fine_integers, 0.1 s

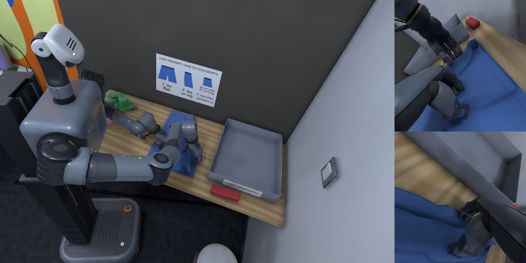R 533 143 32, -35 15 -92, 85 -36 -38, 62, tips 17 7 124, 27 86 124, 6 86 125, -16 86 121. L 392 193 20, 1 2 -100, -98 17 -1, 30, tips 17 -24 124, 26 -71 125, 6 -70 125, -15 -70 121. Base. Camera 379 -615 954, 16 71 -69, 99 -9 14
53346,14324,3229,-23345,-15442,3081,6241,1674,714,12366,2714,8588,12420,560,8622,12467,-1611,8627,12101,39179,19258,2011,-20056,23900,87,2993,1689,-2416,12405,2570,-7103,12524,560,-7016,12487,-1463,-6989,12104,0,0,0

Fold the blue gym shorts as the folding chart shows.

53361,14333,3218,-23333,-15421,3106,6262,1695,762,12368,2711,8595,12419,560,8651,12471,-1640,8640,12103,39096,19330,1784,-20081,23926,169,1929,1689,-2917,12353,2472,-6376,12471,560,-6397,12440,-1462,-6478,12104,-3,0,1
